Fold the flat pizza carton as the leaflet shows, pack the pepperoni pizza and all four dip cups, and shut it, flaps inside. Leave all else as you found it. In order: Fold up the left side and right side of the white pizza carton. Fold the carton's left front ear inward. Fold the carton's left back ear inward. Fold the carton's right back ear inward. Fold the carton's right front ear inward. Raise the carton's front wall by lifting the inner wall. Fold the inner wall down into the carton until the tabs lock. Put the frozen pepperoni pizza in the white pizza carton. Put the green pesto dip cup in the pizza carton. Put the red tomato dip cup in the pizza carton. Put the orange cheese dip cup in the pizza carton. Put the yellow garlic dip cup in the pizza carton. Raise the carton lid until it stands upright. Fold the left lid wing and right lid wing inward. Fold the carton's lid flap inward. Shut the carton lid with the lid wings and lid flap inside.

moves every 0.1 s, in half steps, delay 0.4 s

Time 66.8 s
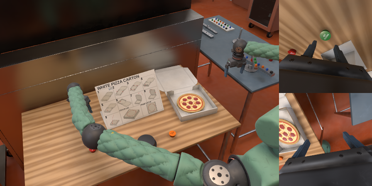C541 R647754576500600500596500526110e752696503 L397785522523597487550500587057e439709415

hold
hold
L503496499
L501512498
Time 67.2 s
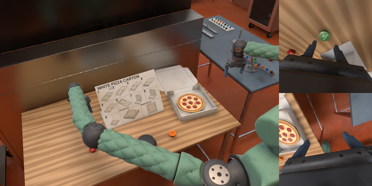C541 R647755577500600500596500526110e752697503 L397786523523597487550500587057e439710415

L499538494
L497554491
L498552492
L502542494e513526532
L502536497e515522536
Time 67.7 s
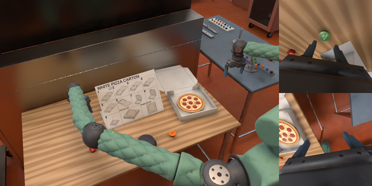C541 R647755577500600500596500526110e752697503 L397788523522597487550500587057e439711416

L504524498
L504510498
hold
hold
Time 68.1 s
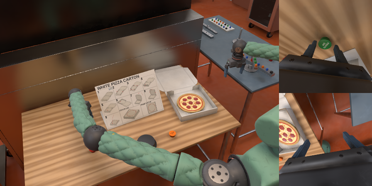C541 R647755577500600500596500526110e752697503 L396799521523597487550500587057e439715417

hold
L502500497500500500482
hold
hold
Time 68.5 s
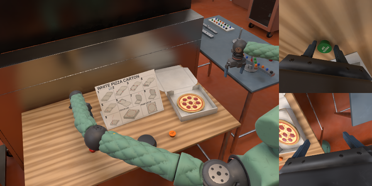C541 R647755576500600500596500526110e752697503 L396801522522597487550500587057e439716417

hold
L504482498
L504450498
L504420498
L502404497
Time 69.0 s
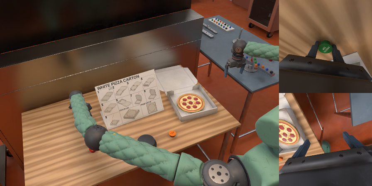C541 R647755576500600500596500526110e752697503 L396801521522597487550500587042e439716417

L502424497e511478524
L504460498
hold
L501500498
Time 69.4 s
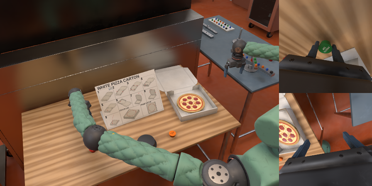C541 R647755577500600500596500526110e752697503 L396791522522597488550500587042e438711414

L501496498
hold
hold
L503492495
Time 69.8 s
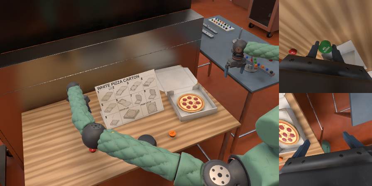C541 R648755576500600500596500526110e752697503 L397784521522597487550500587042e439709414

L502492494
hold
L502494497
hold
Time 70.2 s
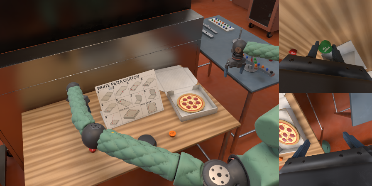C541 R647755577500600500596500526110e752697503 L396784521522597487550500587042e438709414

hold
L527494451
L551496407501500503500
L560494379e461500365
L565492382502500501500e472506379
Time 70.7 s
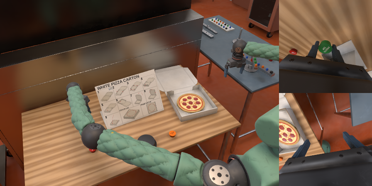C541 R647755577500600500596500526110e752697503 L396784521522597487550500587042e438709414

L568494396502500501500e479516396
L574498408e487520403
L582498429499500502500
L589496448499500502500
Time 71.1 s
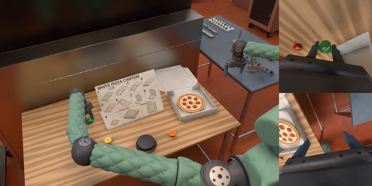C541 R647754576500600500596500526110e752697503 L405784504521597488550500587042e432708393

L597494472502500501500
L605494492502500501500
L614496515e501488534
L621496531502500501500e503478557
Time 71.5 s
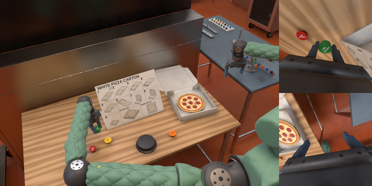C541 R648755577500600500596500526110e752697503 L423784486519598489550501587042e428713367

L622496539e505476563
L624494540502500501500e506478571
L622494539501500503500e509474578
L622494539e512472584
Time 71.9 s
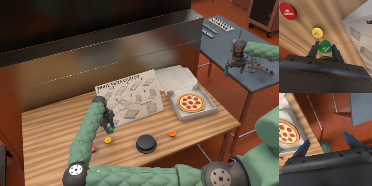C541 R647755576500600500596500526110e752697503 L442784487518598490550500587042e428713365

L621496538502500501500e517476592
L622494539502500501500e518476590
L622496539e522478595
L621494541502500501500e529474605
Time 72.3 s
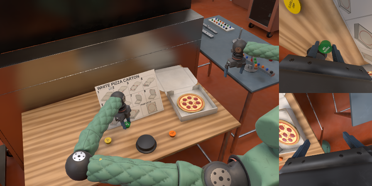C541 R647755577500600500596500526110e751697503 L467783495516598490550501587042e429708377

L616496545503500502500e534474606
L610494550e541476610
L606494562502500501500e546482616
L595494571502500501500e552484618
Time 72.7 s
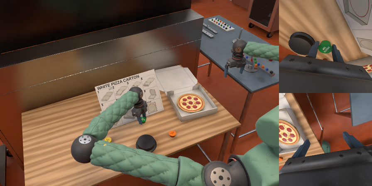C541 R647755577500600500596500526110e751697503 L492783504515599491550501587042e432703393

L585496586e562486624
L575496594503500502500
L566496600
L560494606503500502500e576502614
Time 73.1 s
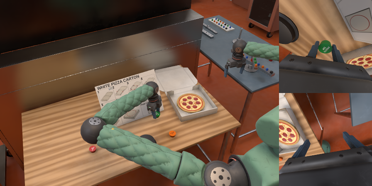C541 R647755577500600500596500526110e751697503 L514783515513599492550501587042e440698413

L558496612e583504614
L557496611502500504500e588510610
L558496612e593514606
L553498606503500502500e591522598
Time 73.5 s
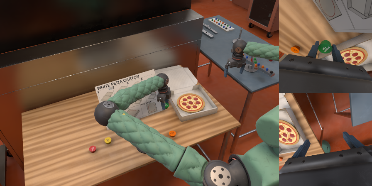C541 R648755577500600500596500526110e751697503 L529783536512599493550500587042e452695435

L544508593503500502500e586526585
L534528572
L519556544
L504572517
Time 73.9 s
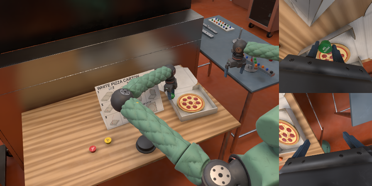C541 R648755577500600500596500526110e752697503 L542783560510599493550501587042e468695456

L496568499
L496548495e515536517
L498522496
hold
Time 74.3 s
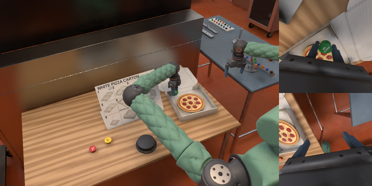C541 R648755577500600500596500526110e752697503 L548793573509599494550501587042e482702470

hold
hold
hold
hold
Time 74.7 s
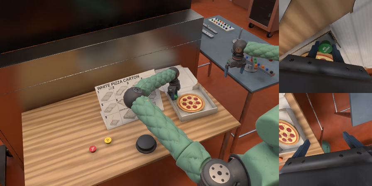C541 R648755577500600500596500526110e752697503 L548800573509599494550500587042e482705471

L497498498
L494500498
hold
L495500497
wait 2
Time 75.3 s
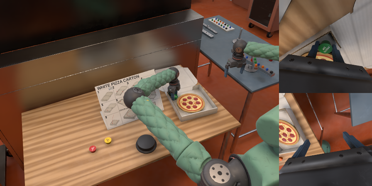C541 R648755577500600500596500526110e752697503 L548800573509599494550500587042e482706471

L499498497502500501516
hold
L499498497500500500500
hold
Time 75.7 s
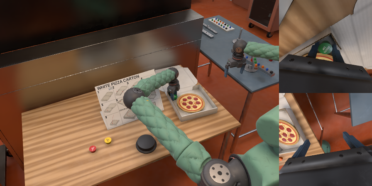C541 R648755577500600500596500526110e752697503 L547800573509599494550500587042e482706470

hold
hold
hold
hold
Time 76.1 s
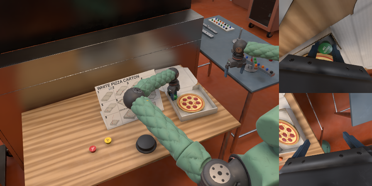C541 R648755577500600500596500526110e752697503 L547800573509599495550500587042e482706470

hold
L499470497
L499428497
L494408487e498466492
L489416469e488464482
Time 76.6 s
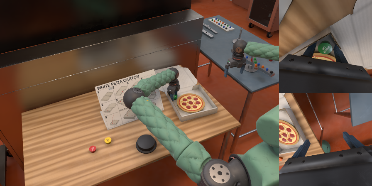C541 R648755577500600500596500526110e752697503 L547801573509599495550500587058e482706470

L478448438e467474467
L467474412500500500500e448486452
L459492394502500501500e437494440
L459500387501500503500e437498435
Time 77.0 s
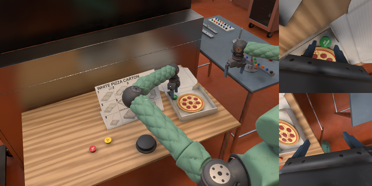C541 R648755577500600500596500526110e752697503 L547788571509599495550500587058e479698466

L457498386e438502431
L456498388e442500429
L449498395500500500500
L441500397501500503500
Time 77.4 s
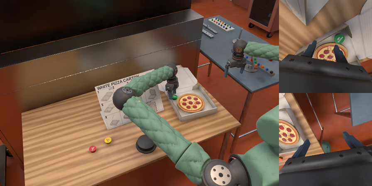C541 R648755577500600500596500526110e752696503 L540783554508600496550500587058e465693452

L432500406
L425500410e447514413
L418500418499500502500e453516415
L413498424e457518412
